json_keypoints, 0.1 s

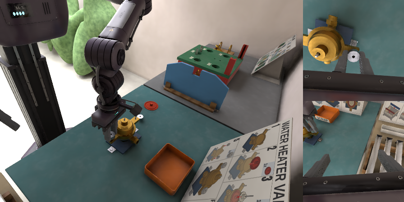R 385 -271 193, 74 30 -60, 42 -91 5, 110. L 494 -14 89, 0 0 -100, 18 -98 0, 25. Base. Camera 800 -279 548, -42 68 -61, 80 59 11
{"right": {"points": [296.9, -307.4, 265.7, 358.2, -212.0, 189.7, 412.5, -329.9, 196.7]}, "left": {"points": [493.5, -13.4, 209.0, 497.6, -35.7, 89.0, 489.4, 8.6, 89.0]}, "base": [0.0, 0.0, 0.000]}

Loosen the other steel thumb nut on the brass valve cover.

{"right": {"points": [296.9, -306.6, 266.1, 358.2, -211.4, 189.9, 412.5, -329.3, 197.2]}, "left": {"points": [493.3, -11.7, 209.1, 499.4, -19.6, 89.1, 487.1, -3.8, 89.1]}}
